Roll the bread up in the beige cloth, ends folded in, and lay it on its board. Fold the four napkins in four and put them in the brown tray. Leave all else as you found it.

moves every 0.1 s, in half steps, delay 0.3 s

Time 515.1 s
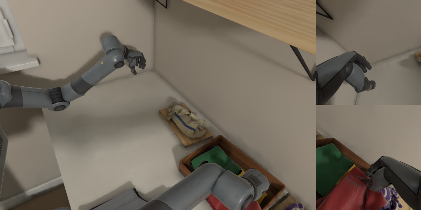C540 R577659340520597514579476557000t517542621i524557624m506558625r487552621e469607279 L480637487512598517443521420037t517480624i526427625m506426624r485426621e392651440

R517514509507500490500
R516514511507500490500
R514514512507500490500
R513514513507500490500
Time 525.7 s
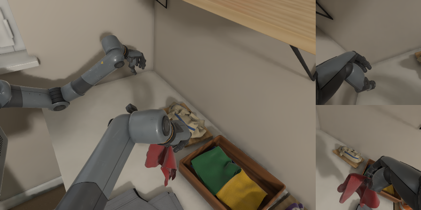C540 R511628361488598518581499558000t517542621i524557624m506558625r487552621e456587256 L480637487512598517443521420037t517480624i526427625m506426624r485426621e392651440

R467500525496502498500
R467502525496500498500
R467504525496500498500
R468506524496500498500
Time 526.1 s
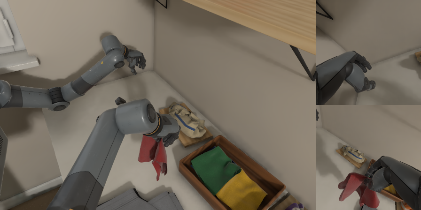C540 R503628367491599514582500558000t517542621i524557624m506558625r487552621e458586259 L480638487512598517443521420037t517480624i526427625m506426624r485426621e392651440

R467506523496498498500
R467508523494500499500e507492520
R465510524494500499500
R467508523496500498500
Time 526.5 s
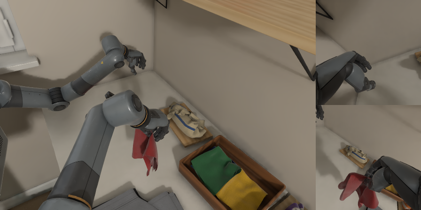C540 R497629372492599511582500558000t517542621i524557624m506558625r487552621e460586262 L480638487512598517443521420037t517480624i526427625m506426624r485426621e392651440

R467508523496500498500
R467508523496500498500
R467510523496500498500
R467510523496500498500
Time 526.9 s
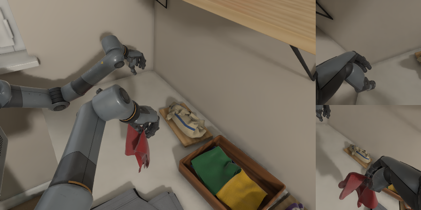C540 R490631377493599508582501558000t517542621i524557624m506558625r487552621e462585267 L480638487512598517443521420037t517480624i526427625m506426624r485426621e392651440

R467510523496500498500
R465510524494500499500
R465508524
R467508523496500498500e506494531
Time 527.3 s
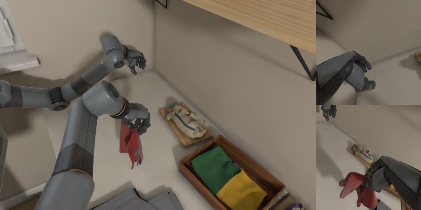C540 R483633381495600505582502558000t517542621i524557624m506558625r487552621e464585272 L480637487512598517443521420037t517480624i526427625m506426624r485426621e392651440

R469510521496500498500e504492532
R470512520496500498500
R473514521497498500500
R479520516497500500500
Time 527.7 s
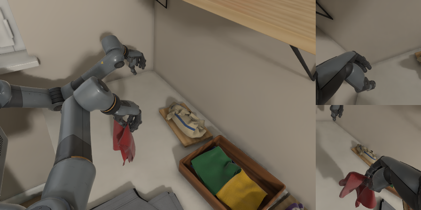C540 R475635386496600501582503558000t517542621i524557624m506558625r487552621e466584279 L480638487512598517443521420037t517480624i526427625m506426624r485426621e392651440

R487528510497500500500
R495532506498500501500
R504534505500500503500
R512530509
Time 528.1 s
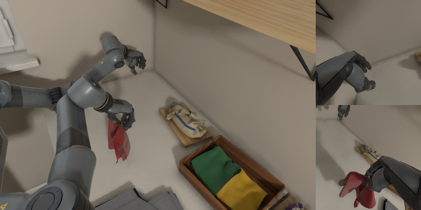C540 R470638390497600498582503558000t517542621i524557624m506558625r487552621e467585285 L480638487512598517443521420037t517480624i526427625m506426624r485426621e392651440

R517528512
R522524516
R526522518
R527520519500500500500e502504519
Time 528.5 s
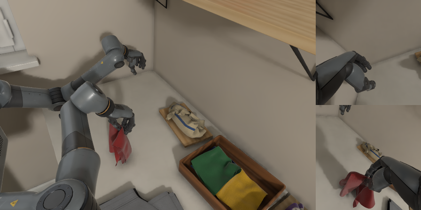C540 R471646392496600498581505558000t517542621i524557624m506558625r487552621e468589289 L480637487512598517443521420037t517480624i526427625m506426624r485426621e392651440

R529520518e502506519
R529520521
R529522518
R527522519
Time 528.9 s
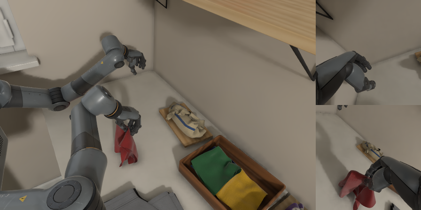C540 R476651396495600497581505558000t517542621i524557624m506558625r487552621e469591291 L480638487512598517443521420037t517480624i526427625m506426624r485426621e392651440

R527522519
R527522519
R527522519
R526522518
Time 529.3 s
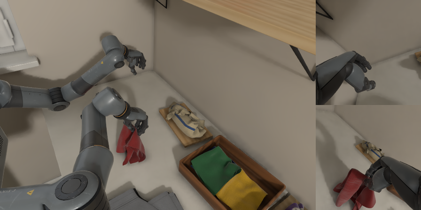C540 R482655400495600497581505558000t517542621i524557624m506558625r487552621e469594296 L480638487512598517443521420037t517480624i526427625m506426624r485426621e392651440

R526522518
R526524518
R526526518e498510524
R525526516
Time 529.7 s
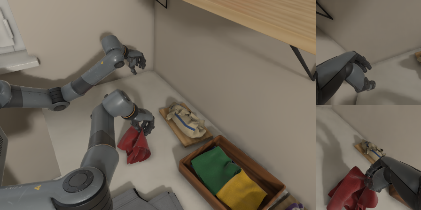C540 R488660405495600497581505558000t517542621i524557624m506558625r487552621e470597300 L480638487512598517443521420037t517480624i526427625m506426624r485426621e392651440

R523526517
R523528517
R525526516
R525524516
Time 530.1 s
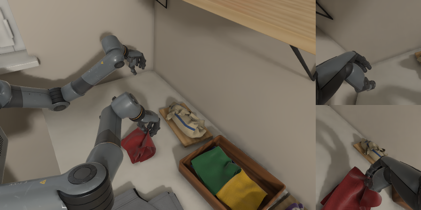C540 R494666409495600497581505558000t517542621i524557624m506558625r487552621e469600305 L480638487512598517443521420037t517480624i526427625m506426624r485426621e392651440

R526524518
R526524518
R523522517
R514514512
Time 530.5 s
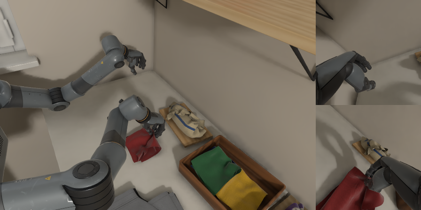C540 R499672412495600497581505558000t517542621i524557624m506558625r487552621e469604310 L480637487512598517443521420037t517480624i526427625m506426624r485426621e392651440

hold
hold
hold
hold
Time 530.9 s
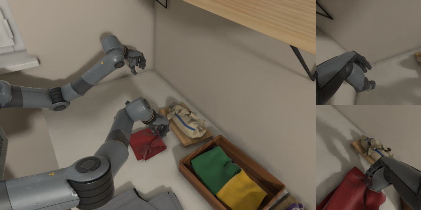C540 R504676416495600497581505558000t517542621i524557624m506558625r487552621e467608315 L480638487512598517443521420037t517480624i526427625m506426624r485426621e392651440

R504500502t502513495i499490496r500501500
R508500504t501504499i500496499m500498499r500504500
R509498506t500492501i500504500m500504500r499510500
R510496507t500491502m500503500r499508500
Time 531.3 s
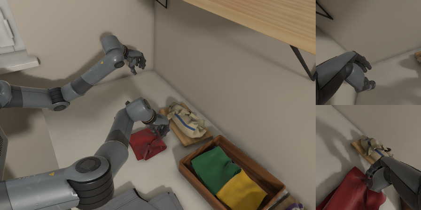C540 R504676416496600498581505558000t517542621i524557624m506558625r487552621e467608315 L480637487512598517443521420037t517480624i526427625m506426624r485426621e392651440

R509496508t499485502i501510500m500509500r499508500
R508496507t499494501i500504501m500503500r500503500
R506492505t500492500i501507500m500506500r499507500
R507486502t500498500i500502500m500502500r500504500
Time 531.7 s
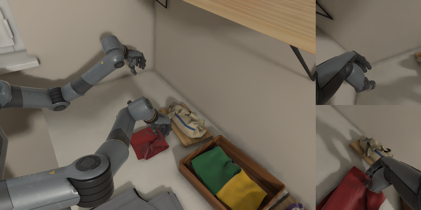C540 R506676417495600498581505558007t517537622i525559624m506560624r486560621e467608316 L480638487512598517443521420037t517480624i526427625m506426624r485426621e392651440

R503478500500500497500t500493500i501507500m500507500r499508500e501480502
R499470498t500498500i500502500m500502500r500502500e504476495
R497464492502500496500t500493500i501506500m500507500r499507500
R497462482502500496500t500493500i501506500m500506500r499506500
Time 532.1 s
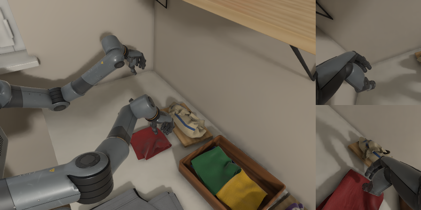C540 R507674418495600498581505558023t517527623i525567624m506567624r486567621e466608318 L480638487512598517443521420037t517480624i526427625m506426624r485426621e392651440

R502460473502500496500
R502466466502500496500
R505476464503500498500m500501500
R509484468503500498500
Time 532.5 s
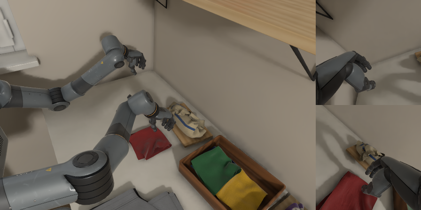C540 R507667417498600499582502558036t517521623i526573624m506573624r485574621e467603314 L480638487512598517443521420037t517480624i526427625m506426624r485426621e392651440

R508494481
hold
R498500501
hold
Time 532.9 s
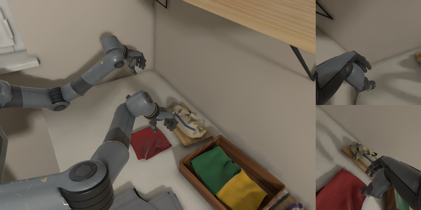C540 R508661409501600501582498558042t517518623i526576625m506576625r485576621e469600306 L480637487512598517443521420037t517480624i526427625m506426624r485426621e392651440

hold
hold
R501510512498502501500
R503522523498504504500
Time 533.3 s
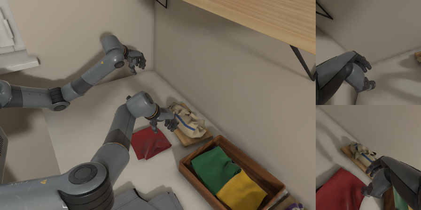C540 R509661409501600501582498558042t517518623i526576625m506576625r485576621e469600305 L480638487512598517443521420037t517480624i526427625m506426624r485426621e392651440

R504528525496506505500
R504528522496506505500
R502528516497504502500
R501532512498502501500e494508522
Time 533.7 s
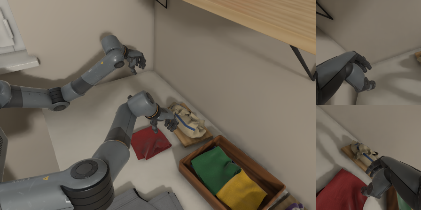C540 R509665413499600499583502556042t517518623i526576625m506576625r485576621e468602310 L480638487512598517443521420037t517480624i526427625m506426624r485426621e392651440

R500534507498502501500e496510518
R501532502500500503500
R500522500
R500508500500500500500
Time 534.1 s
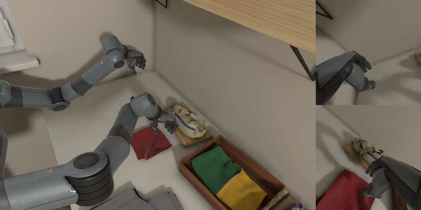C540 R510671415497600497584504554042t517518623i526576625m506576625r485576621e467605315 L480637487512598517443521420037t517480624i526427625m506426624r485426621e392651440

hold
hold
R502500499
R503514500502500499500
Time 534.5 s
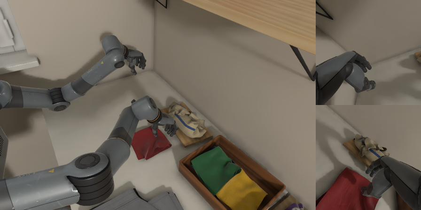C540 R509675415496600497584505554042t517518623i526576625m506576625r485576621e467607316 L480637487512598517443521420037t517480624i526427625m506426624r485426621e393651440

R504526502502502496500
R501522502
R500510500
R499506498
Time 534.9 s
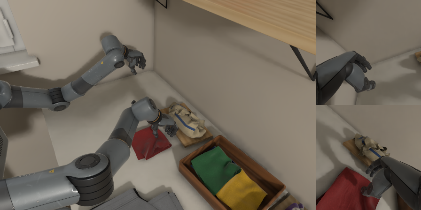C540 R510677416496600498584504554042t517518623i526576625m506576625r485576621e467608317 L480637487512598517443521420037t517480624i526427625m506426624r485426621e393651440

R499506498
R500506500
R500508500
hold
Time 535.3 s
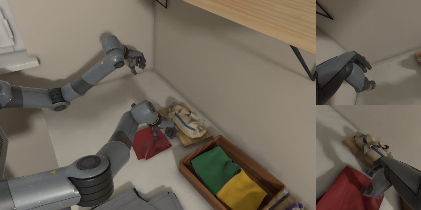C540 R510680416497600498585503553042t517518623i526576625m506576625r485576621e467610317 L480637487512598517443521420037t517480624i526427625m506426624r485426621e393651440

Rt500502500i500498500m500498500r500498500
R496510498t501505500m500499500r500495500
R495508496t501511499i500495500m500498500
R494508495t501516497i499492499m500496499r500496500
R495508496i499492499m500496499r500497500
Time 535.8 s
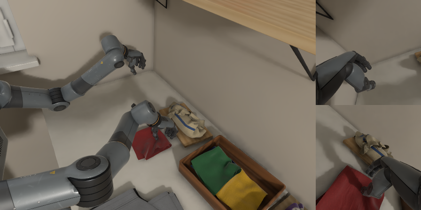C540 R510680416498600498585503553041t517517623i526575624m506576624r485576621e467610317 L480637487512598517443521420037t517480624i526427625m506426624r485426621e393651440

R496508495t501512497i499492498m500494499r500496500
R495508496t501509498i499493499m500495500r500496500
R495506496t501508499i499494499m500495500r500496500
R494506495i500495500m500496500r500497500
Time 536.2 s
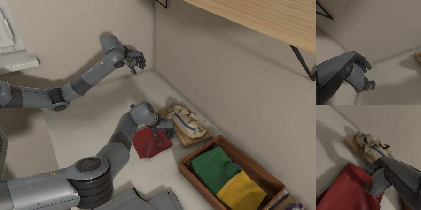C540 R509680415498600498585503553023t517531621i526569624m506572624r485570621e467610316 L480637487512598517443521420037t517480624i526427625m506426624r485426621e392651440

R494506495500500500500t500505499i500495499m500496499r500496500
R495508496t500505499i500495499m500496500r500496500
R495508496500498500500i500495499m500496500r500496500
R495508496t500504499r500497500
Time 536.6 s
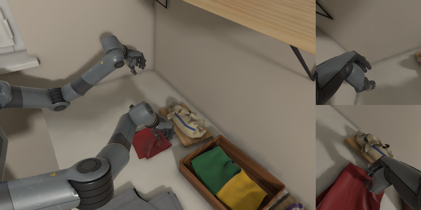C540 R508680415498600498585503553007t518540620i525562623m506566623r486565621e467610315 L480637487512598517443521420037t517480624i526427625m506426624r485426621e393651440

R496508495500500500500t501504499i500495500m500497500r500497500
R496508495t501505499i500495499m500497500
R496508495r500498500
R495510496499500498500t501506498i499494498m500496499r500498500
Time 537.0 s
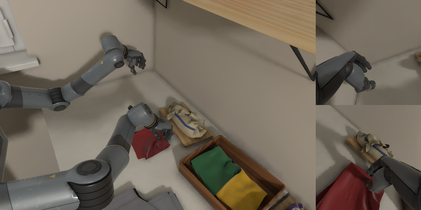C540 R507680414499600499584502554001t518543619i525559623m506562623r486561621e467610314 L480637487512598517443521420037t517480624i526427625m506426624r485426621e393651440

Ri499493498r500498500
R498510497500500500500
Rt501506498r500499500
hold
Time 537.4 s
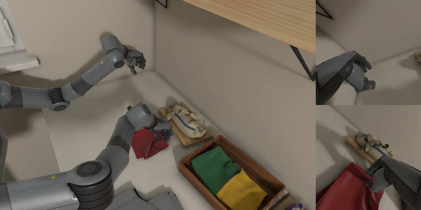C540 R507680414500600500584500554000t518543620i525559623m506561623r486558621e468610313 L480637487512598517443521420037t517480624i526427625m506426624r485426621e393651440

Rr500499500
Rt501507498m500496499
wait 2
Ri499492498
Rr500499500
R500510497
Rt501508497i499491497m500495499
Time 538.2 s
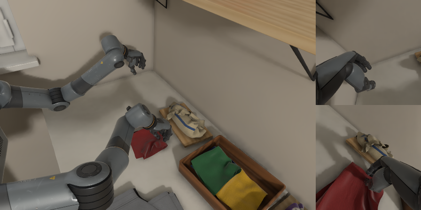C540 R506680414500600500584500554000t518543620i525559624m506560624r487556621e468610313 L480637487512598517443521420037t517480624i526427625m506426624r485426621e393651440

R499508498t501509497
R498494497t501510496i499490496
R498478497t501511496m500495498r500499500
R498466497m500494498
R495460496i499490497
R492460496
R492462496t501512495r500499500e503474490
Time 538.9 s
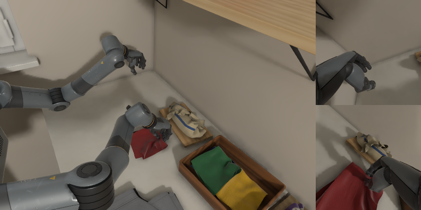C540 R506678413500600500584500554000t518543621i525559624m506560624r487555621e468609312 L480638487512598517443521420037t517480624i526427625m506426624r485426621e393651440

R491462494i499489496e501470492
R490464493m500494497
R487466493
R487462493502500499500
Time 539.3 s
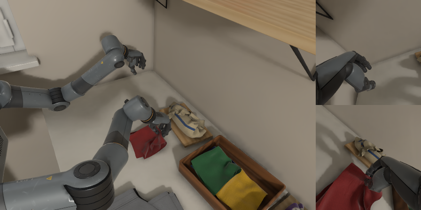C540 R505670412500600500584500554000t518543621i525559624m506559625r487554621e469604310 L480637487512598517443521420037t517480624i526427625m506426624r485426621e392651440

R487466490
R486466491
R486464491
R484466489
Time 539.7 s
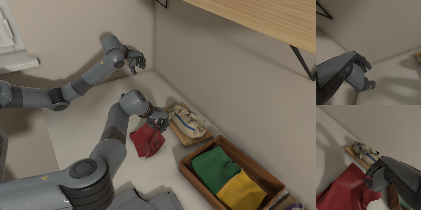C540 R502662411500600500584500554000t518543621i525559624m506559624r487554621e469600307 L480637487512598517443521420037t517480624i526427625m506426624r485426621e393651440

R485468487502500499500
R483466488
R483466488
R483468488499498498500e497476487
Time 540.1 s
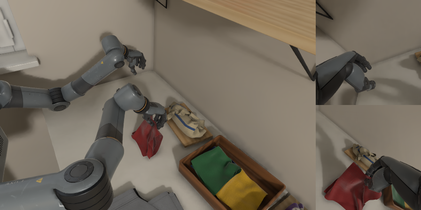C540 R499654409501600500584499554000t518543621i525559624m506559624r487554621e469596304 L480638487512598517443521420037t517480624i526427625m506426624r485426621e392651440

R485468487
R483468488
R486468485
R489470483502498499500
